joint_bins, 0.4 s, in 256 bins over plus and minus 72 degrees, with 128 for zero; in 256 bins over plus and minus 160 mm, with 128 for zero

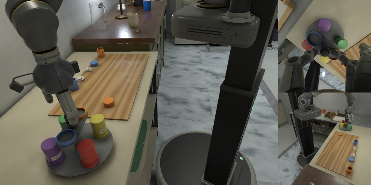R joints -50 53 30 88 -47 57 96, 270 580 171, 0 0 -100, 94 -34 0, 43, tips 0 -34 176, 30 112 167, 0 32 178, -30 111 167. Torso joints 909. Base. Camera -182 800 533, 52 -64 -56, -81 -58 -8

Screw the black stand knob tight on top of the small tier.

135 132 140 128 114 133 53 74 128 128 128 128 133 124 128 128 128 128 133 124 128 128 128 128
